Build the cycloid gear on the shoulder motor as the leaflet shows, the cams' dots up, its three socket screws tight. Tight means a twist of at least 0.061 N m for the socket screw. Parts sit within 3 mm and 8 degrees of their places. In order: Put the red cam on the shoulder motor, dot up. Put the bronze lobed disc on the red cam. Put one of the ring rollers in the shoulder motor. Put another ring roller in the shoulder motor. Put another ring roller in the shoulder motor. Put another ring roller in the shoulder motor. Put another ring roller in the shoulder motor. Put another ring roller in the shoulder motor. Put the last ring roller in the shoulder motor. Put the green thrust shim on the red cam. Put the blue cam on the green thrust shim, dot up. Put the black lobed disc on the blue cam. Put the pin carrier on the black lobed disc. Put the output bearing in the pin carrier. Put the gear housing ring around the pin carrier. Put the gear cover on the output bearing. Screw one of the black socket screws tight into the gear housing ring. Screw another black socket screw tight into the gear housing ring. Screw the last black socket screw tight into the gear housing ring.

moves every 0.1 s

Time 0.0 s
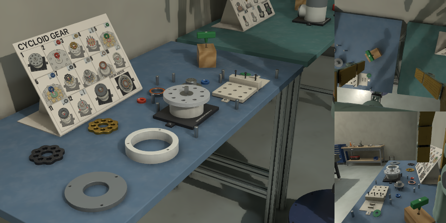C526 R560586729500600500556500583176e616413673

hold
B500503503
B500512512
B500525524
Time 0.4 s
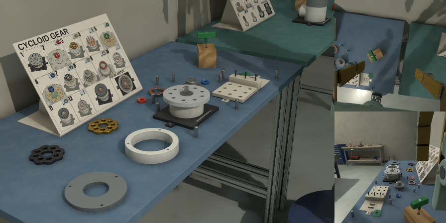C526 R556586723499600499555501584176e614413671

B500537536
B501547546
B503554553
B505558557
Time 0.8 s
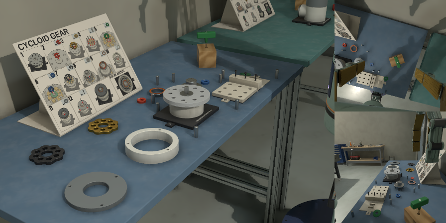C526 R528586686500600500542500591176e595413645

B508560559
B511559559
B513555556
B513548550
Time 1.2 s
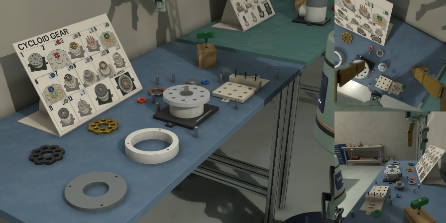C526 R499586638501600501525499597176e572413609

B512540542
B511530533
B508519521
B503508509
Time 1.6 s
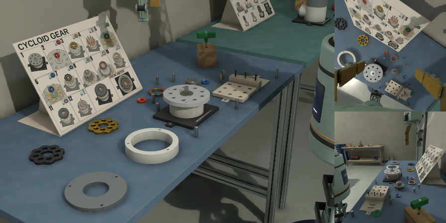C526 R486586614501600502517498599176e560413587

hold
hold
hold
hold
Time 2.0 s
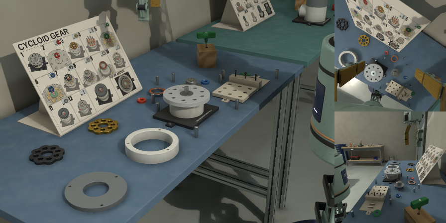C526 R487586614500600500517500599176e560413587

hold
hold
R500502500
R500507500e500507500
R500513500e501514499
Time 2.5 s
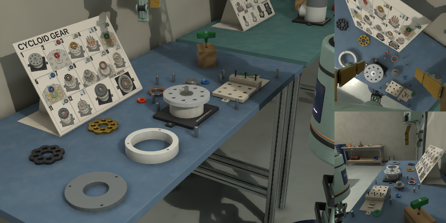C526 R487587614500600500517500599176e560414588

R500518500e501519499
R500522500e499521500
R500527500e496523501
R500524500e498522501
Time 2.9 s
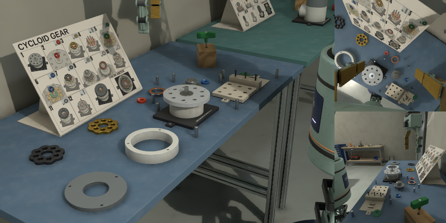C526 R487597614500600500517500599176e559424588

R500522500e499521500
R500519500e501519499
R500520500e501520499
R501520500e501520499
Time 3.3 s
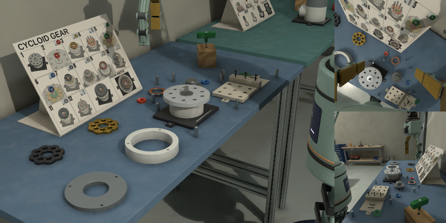C526 R487607614500600500517500599176e559433588

R500521500e500520500
R500520500e500520499
R500520500e501520499
R500520500e501520499
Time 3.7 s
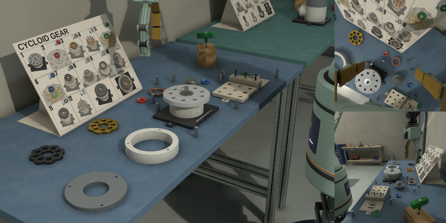C526 R487616614500600500517500599176e559442588

R500520500e500520499
R500519500e500520500
R500520500e500520500
R500521500e500520500
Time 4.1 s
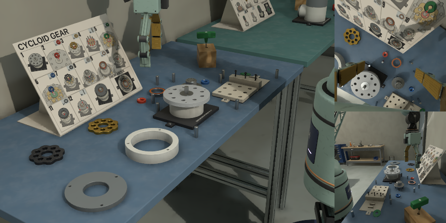C526 R487625614500600500517500599176e559451588

R500520500e500520500
R500519500e500520499
R500518500e501519499
R500515500e503518498
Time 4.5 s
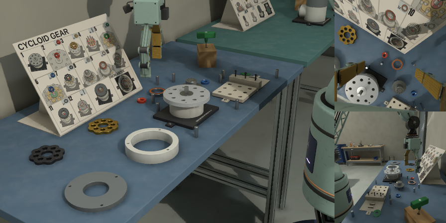C526 R487633614500600500517500599176e559459588

R500509500e504513498
R500504500
hold
hold
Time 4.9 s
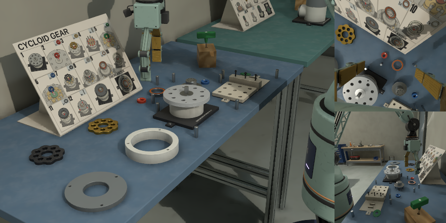C526 R487635614500600500517500599176e560463587

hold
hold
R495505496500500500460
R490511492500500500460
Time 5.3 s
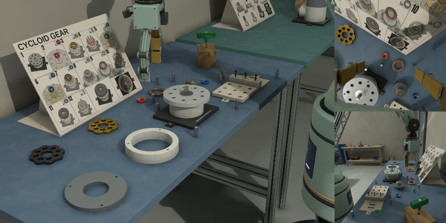C526 R485637613500600500517500599176e559463587

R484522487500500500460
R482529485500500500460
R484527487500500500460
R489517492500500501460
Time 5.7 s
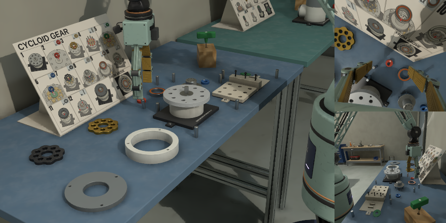C526 R479648607501600500517500599128e548470586

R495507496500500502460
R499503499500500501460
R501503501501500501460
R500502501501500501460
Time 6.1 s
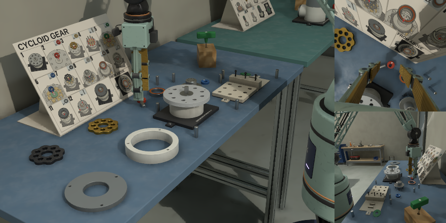C526 R478649607500600500517500599071e547471586

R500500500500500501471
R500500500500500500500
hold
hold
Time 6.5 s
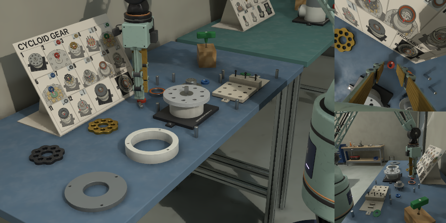C526 R478649607500600500517500599050e547471586

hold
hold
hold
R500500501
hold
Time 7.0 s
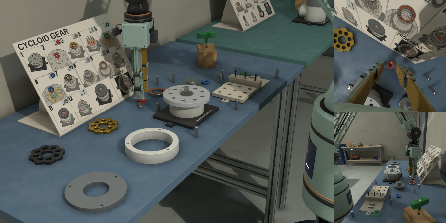C526 R478649607500600500517500599050e547471586

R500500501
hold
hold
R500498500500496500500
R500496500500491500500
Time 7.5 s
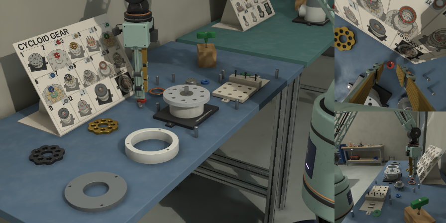C526 R478648607500600500513500599050e547471586

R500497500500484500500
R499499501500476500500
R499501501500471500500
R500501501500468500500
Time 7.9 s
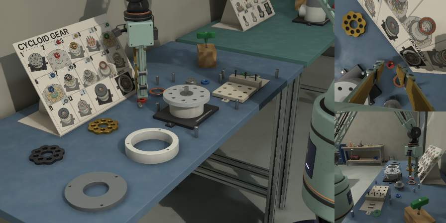C526 R478648608500600500475500597050e547471586

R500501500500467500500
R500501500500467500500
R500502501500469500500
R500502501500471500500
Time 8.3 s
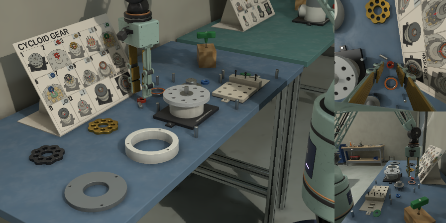C526 R478649608500600500432500573050e547471587

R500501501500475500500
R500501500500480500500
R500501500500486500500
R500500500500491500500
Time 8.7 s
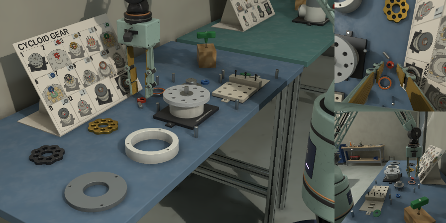C526 R478649608500600500414500551050e547471587

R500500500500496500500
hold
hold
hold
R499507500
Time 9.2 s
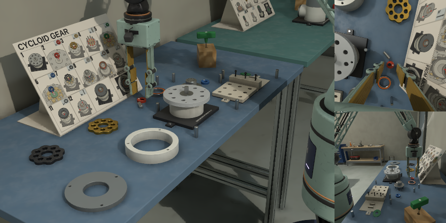C526 R478649608500600500413500550050e547471587

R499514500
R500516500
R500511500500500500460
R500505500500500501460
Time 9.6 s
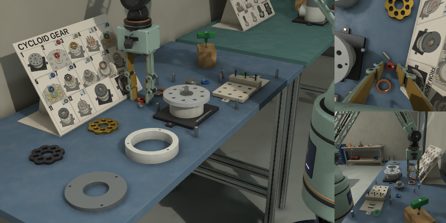C526 R477655608500600500413500550049e543474588

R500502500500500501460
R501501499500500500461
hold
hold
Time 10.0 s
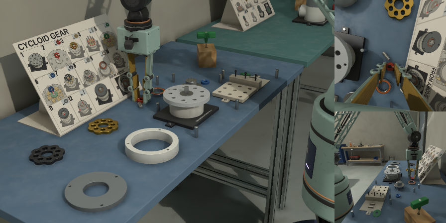C526 R477655608500600500413500550031e543474588

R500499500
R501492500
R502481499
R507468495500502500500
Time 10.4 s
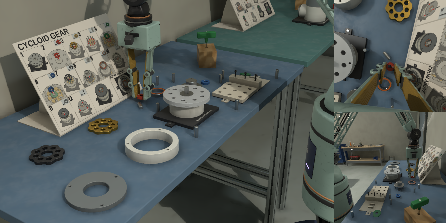C526 R478649607500600500413500550031e546472587

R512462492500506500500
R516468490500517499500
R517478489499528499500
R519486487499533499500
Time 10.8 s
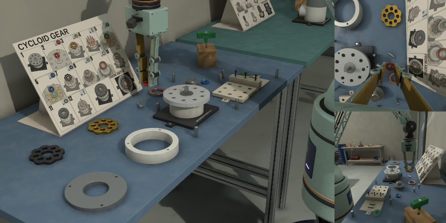C526 R485637603499600500433499574031e558463582

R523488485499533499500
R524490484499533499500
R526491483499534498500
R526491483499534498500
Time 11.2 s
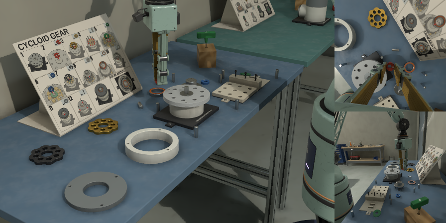C526 R496632596499600501479499598031e568457577

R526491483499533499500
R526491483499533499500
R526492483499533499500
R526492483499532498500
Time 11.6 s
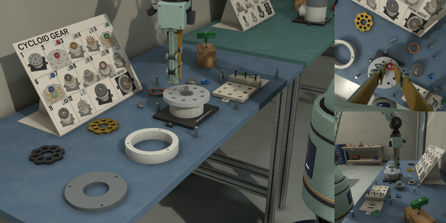C526 R508629588499600501530499595031e578452572

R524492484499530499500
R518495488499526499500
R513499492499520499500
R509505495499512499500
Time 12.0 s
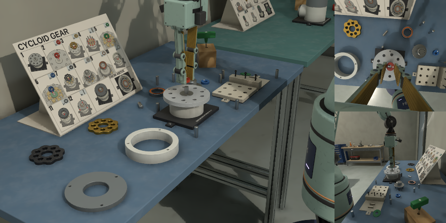C526 R515627583499600501561500579031e586448569

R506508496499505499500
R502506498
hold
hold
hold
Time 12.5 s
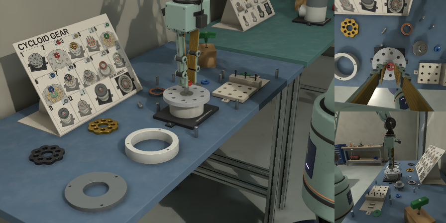C526 R516629583500600500563500577031e584449569

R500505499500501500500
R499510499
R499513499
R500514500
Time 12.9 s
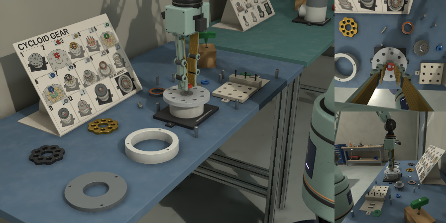C526 R516632582500600500564500577031e581450570

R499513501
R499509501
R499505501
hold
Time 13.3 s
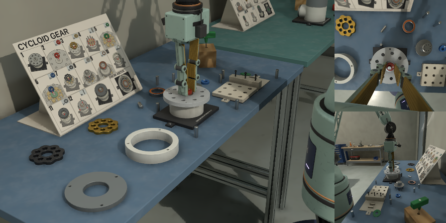C526 R516636582500600500564500577031e577452570

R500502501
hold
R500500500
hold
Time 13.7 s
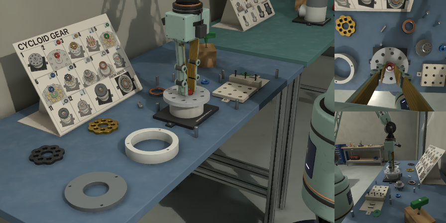C526 R516636582500600500564500577031e578452570

hold
hold
R500500500500500500511
hold
hold
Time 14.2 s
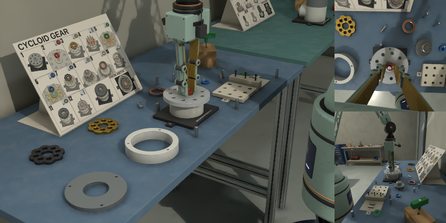C526 R516636582500600500564500577034e578452570

hold
hold
hold
R500500500
R499493500
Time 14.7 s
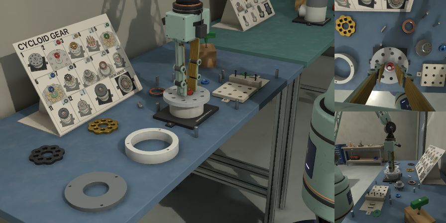C526 R516636582500600500564500577042e578452570

R497485501500501500540
R486478496500500500540
R469478490500500500540
R455491485500500499540
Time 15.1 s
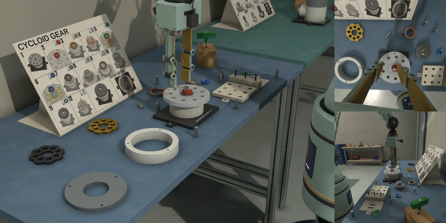C526 R507627579499600500564500577064e581450568

R446509483500499499540
R442520481499499500540
R442521480499500501529
R443521481
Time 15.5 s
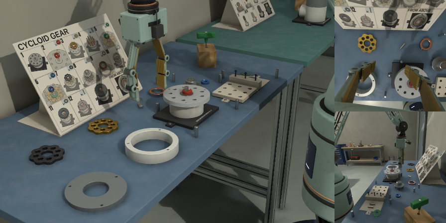C526 R482634571502600500564498577114e561460565

R442521481
R444520481499499503500
R447519482
R456519485
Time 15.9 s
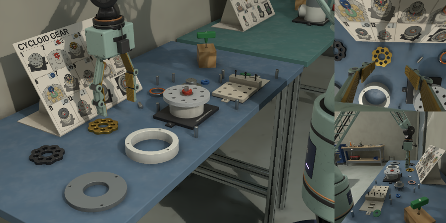C526 R459643563503600500563498577114e541472561

R466520488
R479519492
R490516496
R497510499
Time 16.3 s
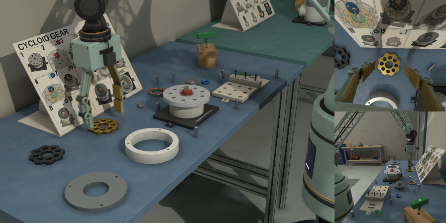C526 R451650561502600500563499577114e532480560

R499504499
hold
hold
hold
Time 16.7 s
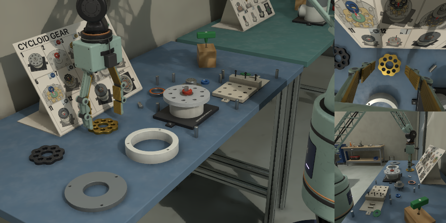C526 R451650560500600500563500577114e532480560

hold
hold
hold
R500500499
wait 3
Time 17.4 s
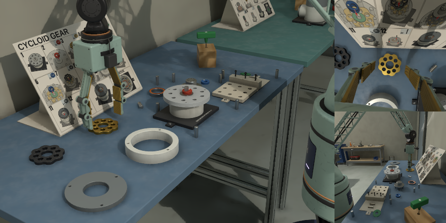C526 R451650560500600500563500577114e532480560

R498506500
R497512500
R497514500
R499511500500499500460
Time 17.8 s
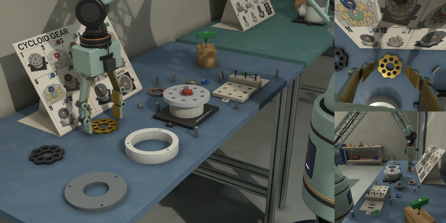C526 R450654560500600500563500577114e529482560

R500506501500499500460
R500502500501500501460
R500499500500500501460
R500500500500500500460
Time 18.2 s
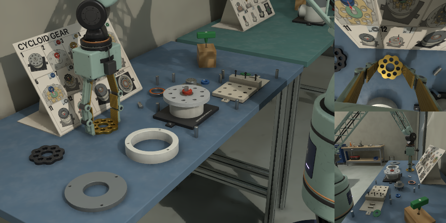C526 R450655560500600500563500578092e529483559

R500502500500500500490
R500500500500500500490
R502492501500500500490
R507482502
